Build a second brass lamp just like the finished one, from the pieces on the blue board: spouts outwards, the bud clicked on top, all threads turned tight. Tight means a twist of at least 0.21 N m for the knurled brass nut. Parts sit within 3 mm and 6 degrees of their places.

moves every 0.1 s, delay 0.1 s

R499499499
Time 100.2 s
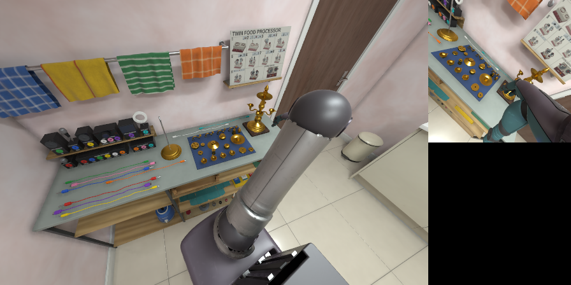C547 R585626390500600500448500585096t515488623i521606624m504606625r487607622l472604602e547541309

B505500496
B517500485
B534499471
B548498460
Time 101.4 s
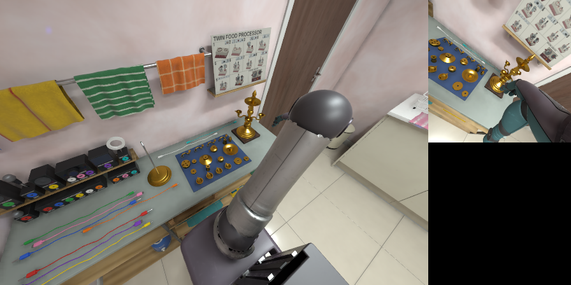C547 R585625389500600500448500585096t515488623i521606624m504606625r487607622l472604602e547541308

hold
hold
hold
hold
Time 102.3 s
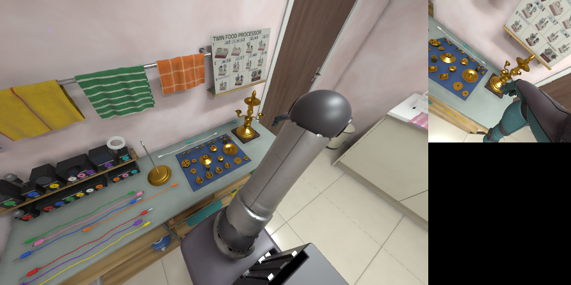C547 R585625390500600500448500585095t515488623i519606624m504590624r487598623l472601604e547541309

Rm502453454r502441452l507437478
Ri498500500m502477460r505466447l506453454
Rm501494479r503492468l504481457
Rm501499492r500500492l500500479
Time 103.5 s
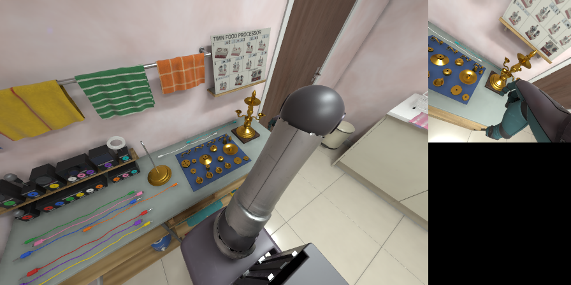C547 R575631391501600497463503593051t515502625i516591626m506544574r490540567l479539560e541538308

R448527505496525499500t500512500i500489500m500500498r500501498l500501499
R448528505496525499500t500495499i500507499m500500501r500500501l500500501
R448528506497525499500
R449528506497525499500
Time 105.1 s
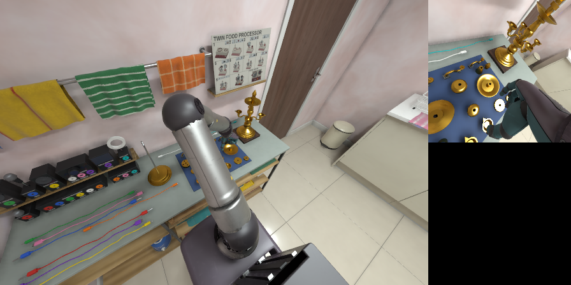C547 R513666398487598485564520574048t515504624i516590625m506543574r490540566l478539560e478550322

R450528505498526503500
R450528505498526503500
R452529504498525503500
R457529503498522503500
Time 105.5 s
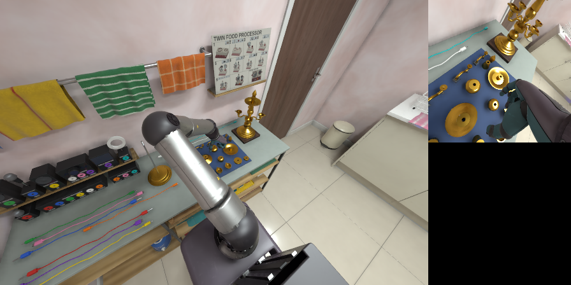C547 R495675400480597487582524551048t515504624i516590625m506543574r490540566l478539560e458567323

R468528502499517503500
R479524501499511502500e484528504
R489516501
R495508501500503501500
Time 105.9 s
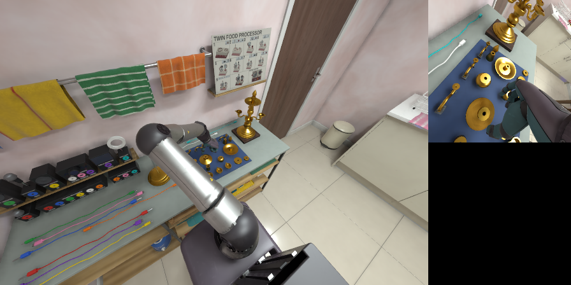C547 R486683401476597489589526538048t515504624i516590625m506543574r490540566l478539560e452576323

hold
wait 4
R502499499
hold
hold
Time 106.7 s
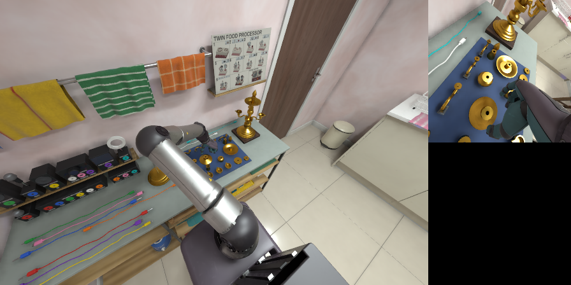C547 R486684401475596490589527537048t515504624i516590625m506543574r490540566l478539560e452577323

R502499499
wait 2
R498509499
R495519499
R495530499
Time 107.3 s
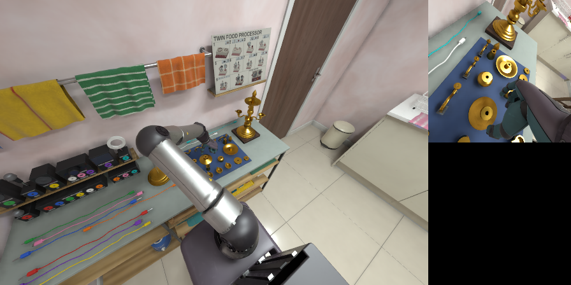C547 R485685401475596490589527537048t515504624i516590625m506543574r490540566l478539560e452577324

R497534499
R499533499
R500528499
R501519499
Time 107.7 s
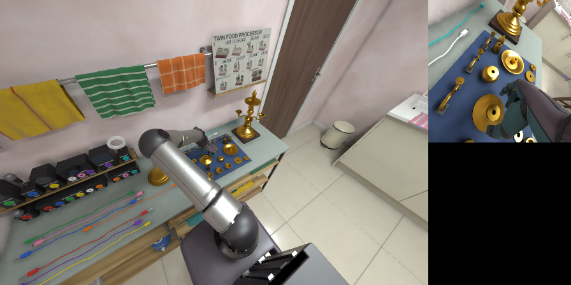C547 R484695400475596490589527537048t515504624i516590625m506543574r490540566l478539560e450582326

hold
hold
hold
Ri499500500
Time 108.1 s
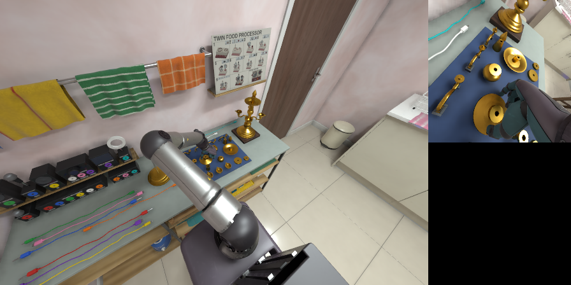C547 R484698401476596490589526537048t515504624i515590625m506543574r490540566l478539560e450585328

Ri499501500
Rt500506500i500494500
Rt500506500
Ri500494500
Rt500499500i500494500
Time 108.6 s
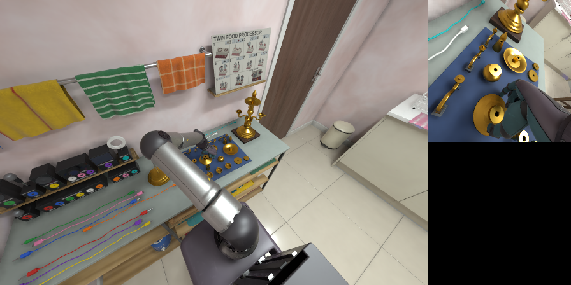C547 R484698401476597490589526537043t515507624i515588625m506543574r490540566l478539560e450586327

Rt500499500i500498500
Rt500507500i500493500r500500499l501500499
Rt500510500i501493500m500500498r500500497l501500498
Ri501492500m500500497l501500497
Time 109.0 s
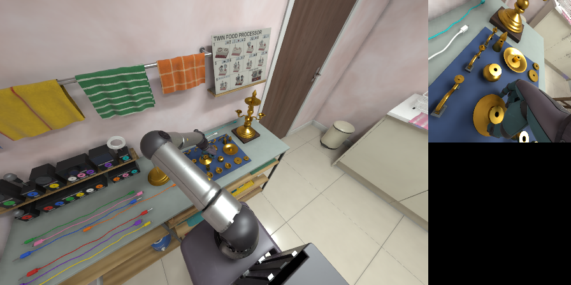C547 R484698400476596490589526537041t515508624i515585625m506543574r490540566l479539559e450586328

Rm500500497r500500497
Rt500509500i500491500m500500497r500501498l500501498
Rt501510500i501490500m500500497r500501498l500501498
Rt501512500i501489500r500501498
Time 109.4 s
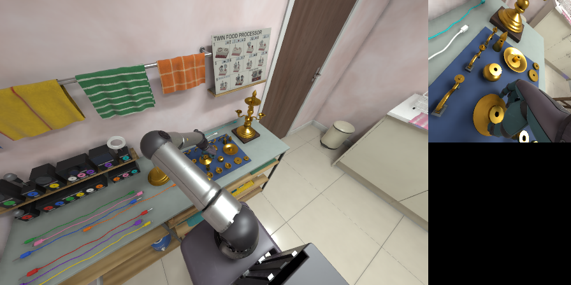C547 R484698400476596490589526537040t515509624i515583625m506544570r490540562l479540556e450586328

Rt501513499i501489499m500500498r500501498l500500498
Rt501515499i501488499m500501498r500501498
R502500500498500504500
R504499501497500507500t501517498i501486499m500501498r500501498l500501498
R506498501495500512500t501519498i502485499m500500498r500501498
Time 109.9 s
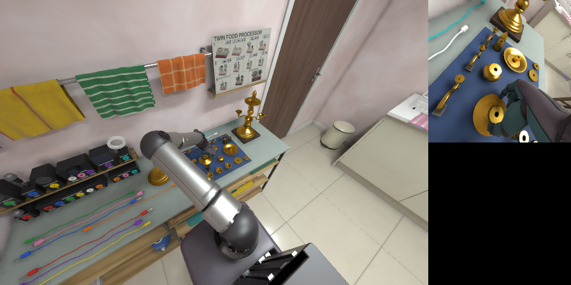C547 R484698400475596490589527537039t515509625i515581625m506544567r490542560l478540554e450585328

R507497502493500516500t501520498i502484498m500500498r500501498
R508496502492500518500
R507496503492500519500t501521498i501483498m500500498r500500498l500501499
R504497502494500516500
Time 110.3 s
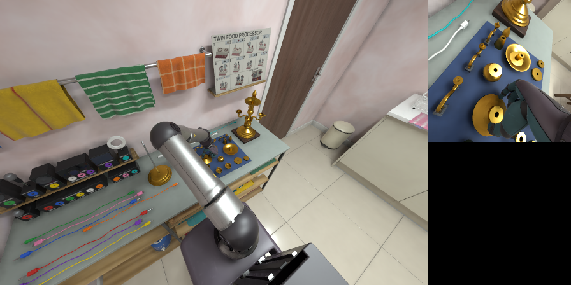C547 R485697401463592484585540535039t515509624i515580625m506545565r490543558l478541552e459580334

R499497500496500513500
R491498497
R485499495
R479500494
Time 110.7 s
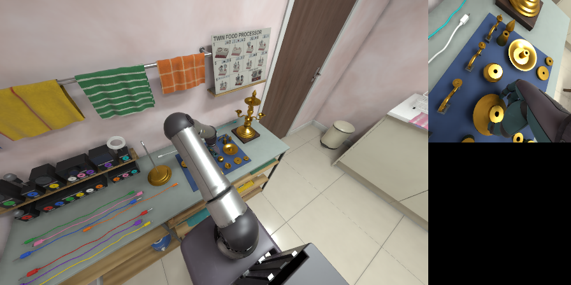C547 R485696401451585480578553532038t515511625i514582625m506545563r490543556l478542552e468576339

R476501493499500502500
R475501493
R475501493t500517498i503480498r499501499l500500499
R475501493
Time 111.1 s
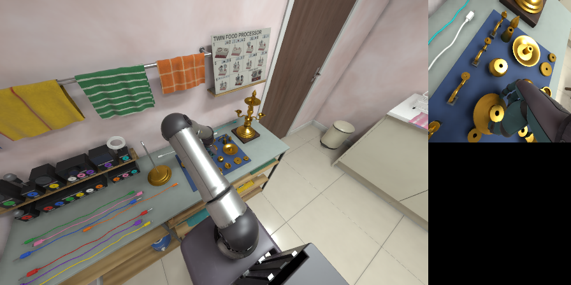C547 R478696400450584480578554532037t515511625i514583625m506545563r490543556l478542551e465576337

R475501493
R475501493
R475501493
R476501493
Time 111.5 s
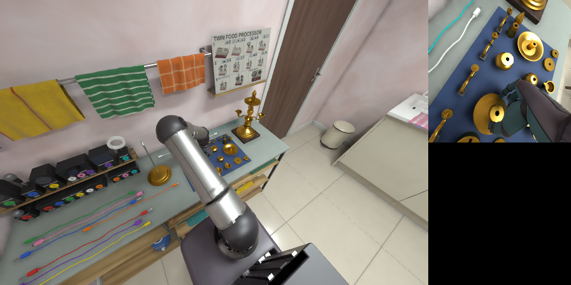C547 R473696398450584480578554532037t515511625i514583625m506545563r489543556l478542551e462576335

R477501493
R483501494
hold
R493501496
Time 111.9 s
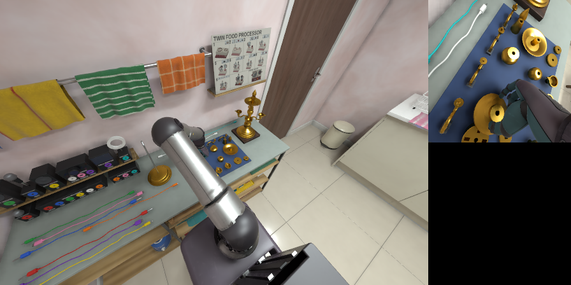C547 R467696397450584480578554532037t514512624i515583625m506545563r489543556l478542551e460576333

hold
hold
hold
R497502497500499499500
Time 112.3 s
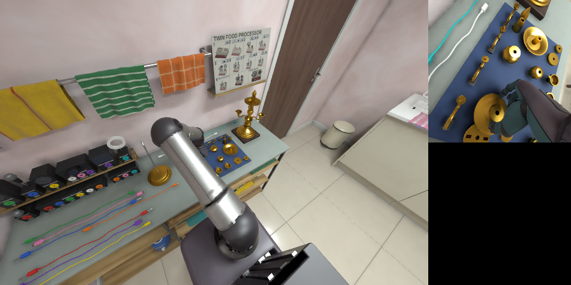C547 R465696396449584479577555532037t514512624i515583626m506545563r489543556l478542551e460576332

R496503497501499497500t502516498i502478497
R496503497501500496500
R496503497502500496500
R496503497501500497500
